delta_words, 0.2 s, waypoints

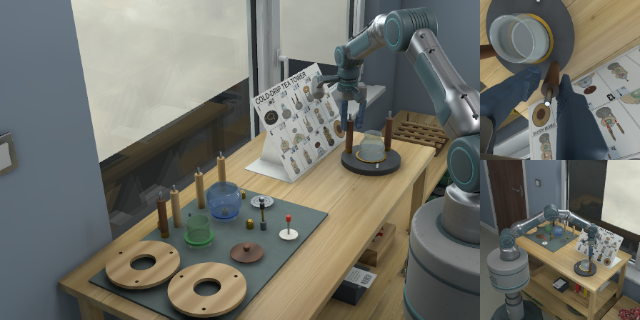R 324 822 1798, 0 100 1, -100 0 -8, 31. Base. Camera 946, -2 46 89, 100 4 0

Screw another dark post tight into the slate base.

R right 3 near 6 ccw 30
